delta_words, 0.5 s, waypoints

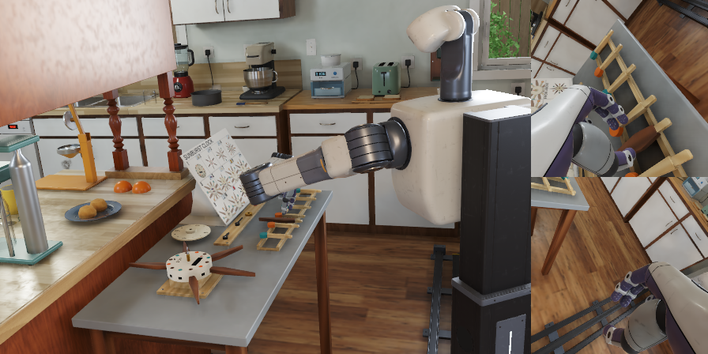R 542 577 1876, 0 100 0, -32 0 95, 33, tips 15 23 125, 23 70 126, 6 71 126, -10 40 66, -21 39 60. L 18 726 1916, -20 98 6, -29 0 -96, 32, tips 14 -23 124, 24 -70 125, 6 -70 125, -10 -40 66, -21 -39 59. Base. Camera 1593, -2 30 95, 100 8 0

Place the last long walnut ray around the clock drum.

R right 0 open 1t500500500m500500500r500500500l500500500 L left 5 down 38 near 2 cw 1 open 1t500501500i500500500r500500500l499500500 B500500500
